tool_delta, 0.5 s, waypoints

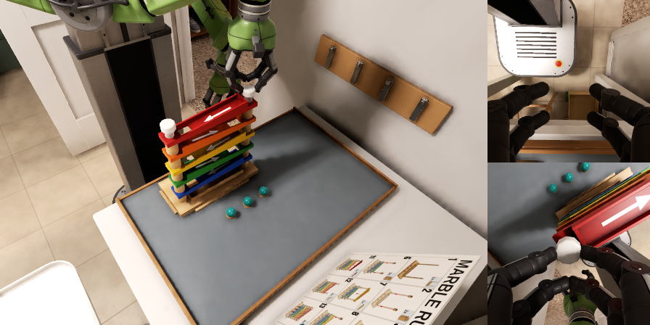R 32 398 572, 0 100 0, -99 0 -15, 21, tips 18 -18 146, 18 18 145, -18 5 141, -18 -5 141. L -30 635 762, -5 100 7, 79 0 61, 44, tips 19 30 146, 18 -30 147, -18 -30 146, -18 30 147. Base. Camera 1446, 4 76 65, 100 -6 0

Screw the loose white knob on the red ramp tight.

R501495500500500537485t501533482i500456473m500472481r500528481 L500500500500500500499t500500500i500500500m500500500r500500500 B500500500
